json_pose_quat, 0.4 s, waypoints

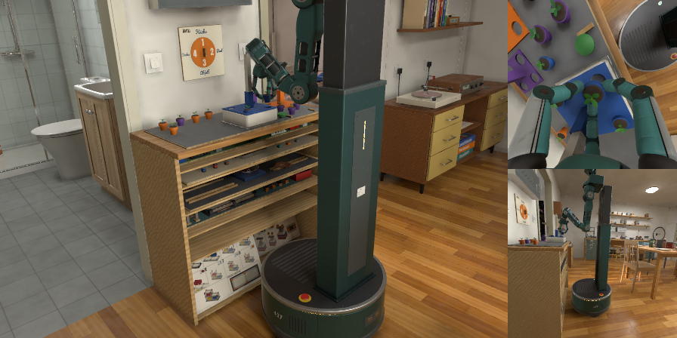R 371 -45 948, 12 -20 -97, -48 84 -23, 34, tips 0 -24 152, 24 14 152, -21 12 152. Base. Camera -976 1150 1307, 72 -59 -37, -65 -76 -4
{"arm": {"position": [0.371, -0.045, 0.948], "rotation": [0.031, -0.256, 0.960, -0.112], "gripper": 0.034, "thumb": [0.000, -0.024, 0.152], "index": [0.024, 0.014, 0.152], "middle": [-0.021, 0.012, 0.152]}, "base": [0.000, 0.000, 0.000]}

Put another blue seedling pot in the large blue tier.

{"arm": {"position": [0.371, -0.046, 0.925], "rotation": [0.023, -0.257, 0.961, -0.103], "gripper": 0.019, "thumb": [0.000, -0.017, 0.150], "index": [0.013, 0.008, 0.148], "middle": [-0.011, 0.007, 0.147]}}
